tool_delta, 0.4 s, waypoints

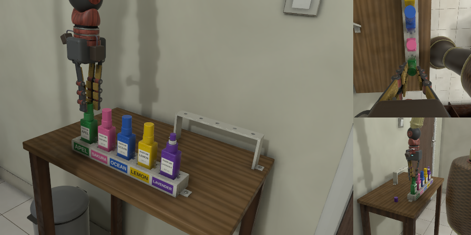R -221 284 751, 0 100 0, -52 -1 -86, 23. Base. Camera 433, 3 38 93, 100 -9 0

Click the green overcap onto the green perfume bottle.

R500501501500500500519
